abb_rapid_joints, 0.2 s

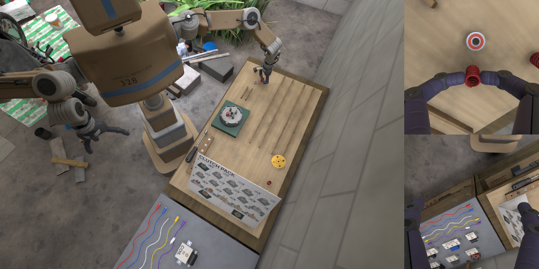R joints 143 27 -112 105 -83 46 72, 340 -227 1274, 0 0 -100, 0 100 0, 126, tips 0 -74 146, 0 74 147. L joints 71 80 -124 57 -40 22 64, 190 701 874, 0 0 -100, -97 25 1, 15, tips 0 17 129, 0 -14 130. Torso joints 631. Base. Camera 755 -20 1961, -36 16 -92, 48 88 -4
T_ROB_R: MoveAbsJ [143.3,27.1,-112.0,105.4,-83.3,45.7,71.7], vmax, fine, tool0;
T_ROB_R: g_MoveTo 126.1;
T_ROB_R: Set_thumb [0.0,-74.4,146.1];
T_ROB_R: Set_index [0.0,73.6,146.7];
T_ROB_L: MoveAbsJ [70.7,80.1,-124.2,57.0,-40.3,22.4,64.3], vmax, fine, tool0;
T_ROB_L: g_MoveTo 14.7;
T_ROB_L: Set_thumb [0.0,17.2,129.1];
T_ROB_L: Set_index [0.0,-14.1,130.2];
Set_torso [630.6];
Set_base [0.0,0.0,0.0];

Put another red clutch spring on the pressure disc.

T_ROB_R: MoveAbsJ [143.3,27.2,-112.0,105.5,-83.3,45.7,71.7], vmax, fine, tool0;
T_ROB_L: MoveAbsJ [80.5,85.4,-121.3,63.6,-51.9,15.9,57.6], vmax, fine, tool0;
T_ROB_L: g_MoveTo 0.3;
T_ROB_L: Set_thumb [0.0,14.7,127.5];
T_ROB_L: Set_index [0.0,-8.8,127.9];
